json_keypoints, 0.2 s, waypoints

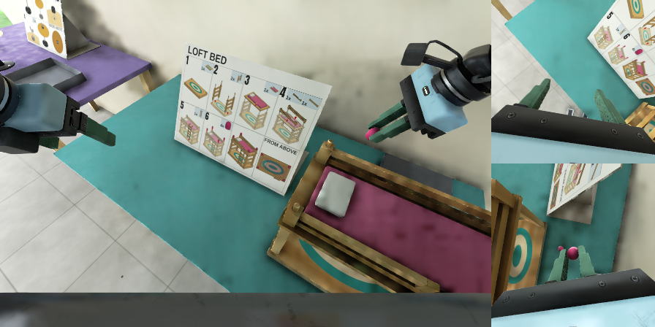R 501 -271 219, 21 33 -92, 97 -17 17, 20. L 430 276 267, 42 3 -91, 7 -100 0, 84. Base. Head 0 53. Camera 200 0 506, 60 0 -80, 0 -100 0
{"right": {"points": [475.5, -311.0, 328.9, 481.6, -267.5, 215.4, 520.6, -274.2, 222.1]}, "left": {"points": [379.3, 272.4, 375.6, 433.5, 224.4, 266.8, 426.2, 328.0, 267.0]}, "base": [0.0, 0.0, 0.000], "head": [0.001, 0.924]}

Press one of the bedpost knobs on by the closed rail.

{"right": {"points": [436.1, -237.5, 440.2, 452.0, -196.4, 328.2, 470.0, -205.3, 329.3]}, "left": {"points": [378.6, 273.0, 375.1, 432.2, 223.9, 266.5, 425.9, 327.5, 266.1]}, "base": [-0.9, 0.0, 0.000], "head": [0.003, 0.924]}
